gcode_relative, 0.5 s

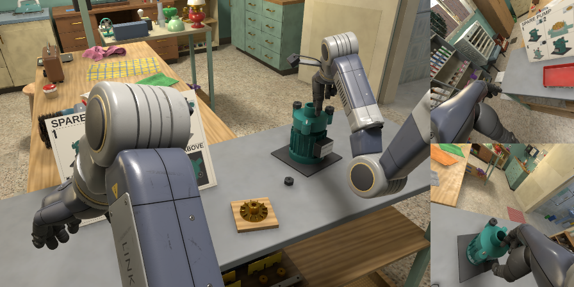R 406 -493 215, 0 0 -100, 34 -94 0, 23, tips 15 21 125, 15 74 126, 6 43 74, -10 40 66, -21 40 59. L 513 240 329, 0 0 -100, -100 -3 0, 96, tips 15 12 123, 21 -106 124, 4 -106 125, -13 -107 122, -28 -104 102. Base. Camera 224 432 667, 42 -73 -53, -88 -47 -4

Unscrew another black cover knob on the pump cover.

T1 G91 G1 X-17.9 Y-64.7 Z-6.1 A0.2 B0.2 C-18.7 S22.7
